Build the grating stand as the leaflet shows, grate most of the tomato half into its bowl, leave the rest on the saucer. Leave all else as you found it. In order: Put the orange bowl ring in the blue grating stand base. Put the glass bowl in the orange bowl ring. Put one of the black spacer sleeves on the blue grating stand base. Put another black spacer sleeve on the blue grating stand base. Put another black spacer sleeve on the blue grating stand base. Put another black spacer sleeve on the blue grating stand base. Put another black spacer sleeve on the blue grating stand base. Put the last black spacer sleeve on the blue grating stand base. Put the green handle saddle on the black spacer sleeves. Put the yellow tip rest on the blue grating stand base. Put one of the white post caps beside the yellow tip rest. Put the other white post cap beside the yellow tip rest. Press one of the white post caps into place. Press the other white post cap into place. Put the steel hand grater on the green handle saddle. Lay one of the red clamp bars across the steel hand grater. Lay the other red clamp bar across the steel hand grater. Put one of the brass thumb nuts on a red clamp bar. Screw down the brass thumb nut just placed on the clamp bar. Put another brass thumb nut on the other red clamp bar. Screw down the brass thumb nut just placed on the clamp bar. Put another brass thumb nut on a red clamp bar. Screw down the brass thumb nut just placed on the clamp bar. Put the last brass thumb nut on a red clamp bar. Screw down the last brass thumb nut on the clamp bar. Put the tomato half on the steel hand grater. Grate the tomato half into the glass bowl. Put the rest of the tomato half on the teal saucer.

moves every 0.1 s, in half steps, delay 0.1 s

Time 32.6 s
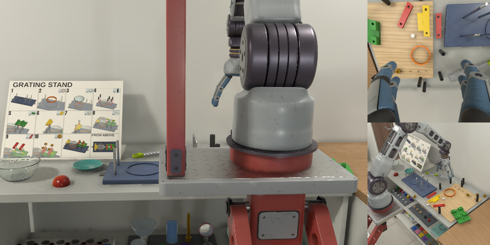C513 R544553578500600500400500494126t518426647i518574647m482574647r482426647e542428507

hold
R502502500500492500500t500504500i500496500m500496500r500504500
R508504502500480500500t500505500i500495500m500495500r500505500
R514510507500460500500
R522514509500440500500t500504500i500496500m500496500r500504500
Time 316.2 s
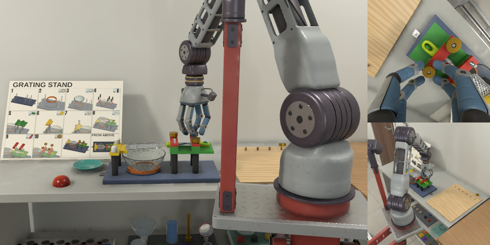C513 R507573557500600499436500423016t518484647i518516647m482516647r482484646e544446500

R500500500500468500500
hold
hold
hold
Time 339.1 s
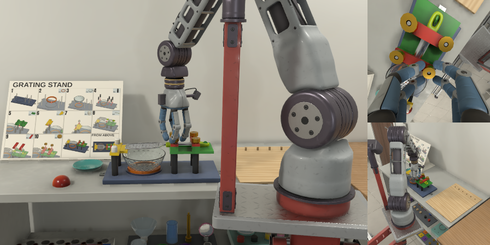C513 R492573538500600500554500416014t519487646i518516646m482515646r482485646e539444491

R500500500500512500500t500504500i500496500m500496500r500504500
R500500500500548500500t500504500i500496500m500495500r500504500
R500500500500590500500t500504500i500496500m500495500r500505500
R500502500500614500500t500502500i500496500m500495500r500505500
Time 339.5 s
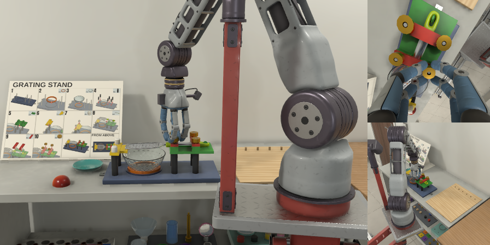C513 R492573539500600500534500406004t519491647i518511646m482510647r482490646e539444491

R500502500500620500500t500499500i500496500m500500499r500505500
R500500500500622500500i500496500
R500500500500622500500t500499500i500496501m500502500
R500500500500622500500t500506498i500496498m500492498r500505498
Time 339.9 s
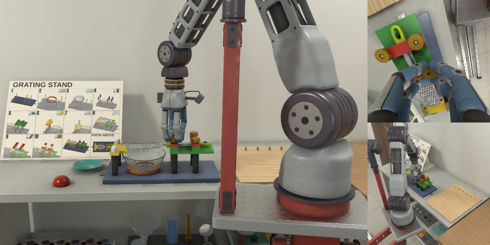C513 R492573539500600500463500407000t519491647i518507646m482510646r482495647e539444490

R500500500498620500500t500511496i500490495m500485495r500512494
R500500500500620500500t500514494i500485491m500479491r500517491
R500500500500620500500
R498500500500622500500t500512494i500484492r500517491
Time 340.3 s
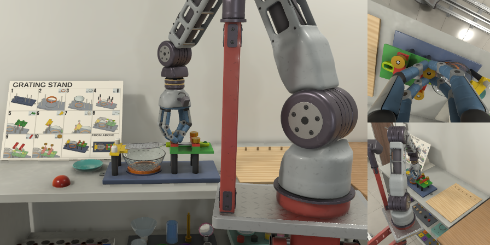C513 R492573538501600500403501476000t519494646i518506646m482507646r482496646e539444490

R500500500500622500500i500484492m500482491
R500500500500622500500
R500500500500620500500
R500500500500620500500
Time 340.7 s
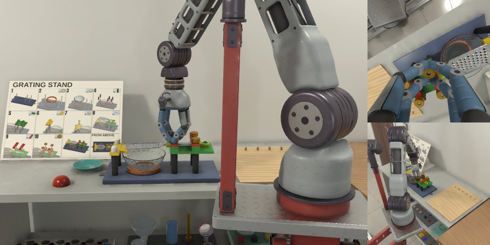C513 R492574538501600500412501547000t519494646i518505646m482507646r482496646e539444491

R500500500500620500500
R500500500500622500500
R500500500500622500500
R500500500500622500500
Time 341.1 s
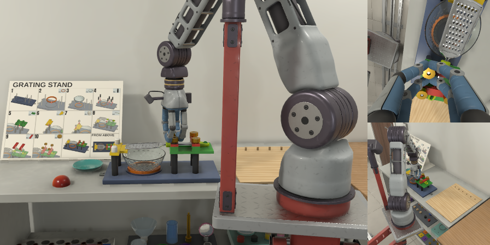C513 R492574538501600500476501597000t519494646i518505646m482507646r482496646e539445491

R500500500500620500500
R500500500500620500500
R500500500500620500500
R500500500500622500500
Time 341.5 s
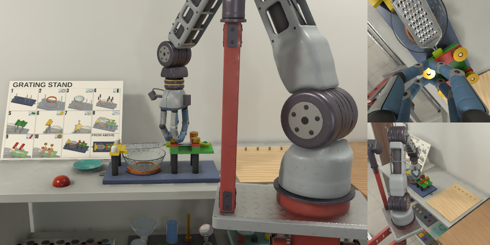C513 R492574538501600499565500576000t519494646i518505646m482507646r482496646e539445491

R500500500500622500500
R500500500500622500500
R500500500500620500500
R500500500500620498500
